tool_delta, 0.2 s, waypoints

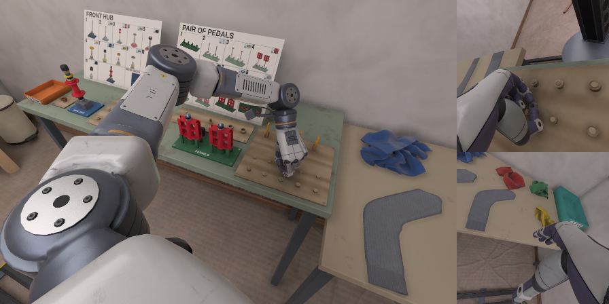R 574 281 -151, 0 100 0, 74 0 68, 96, tips 15 -12 123, 21 106 124, 4 106 125, -13 107 122, -28 104 102. L 166 539 446, 0 100 0, -26 0 96, 2, tips 18 -34 106, 18 -58 107, 6 -43 69, -10 -40 62, -21 -39 56. Base. Head 47 46. Camera 535, 0 72 70, 100 0 0

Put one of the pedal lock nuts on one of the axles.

R501500500t500500500 L500501501500500500498t500497499i501504498m500500497r500500497l500500498 B500500500 E498500
